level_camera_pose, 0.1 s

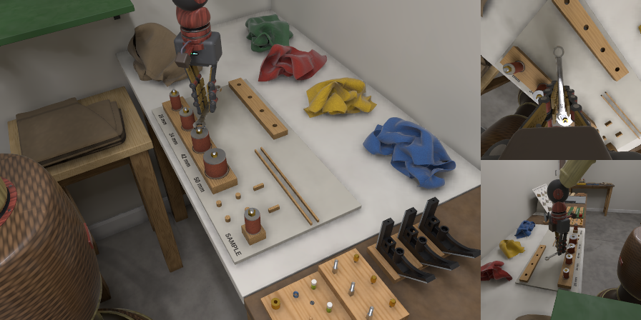R -126 607 836, 0 100 0, 96 0 -27, 13. Base. Camera 705, -5 69 72, 100 7 0
R469652459500600500596500473013 B500500500

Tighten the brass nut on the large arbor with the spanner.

R469651458500600500596500473000
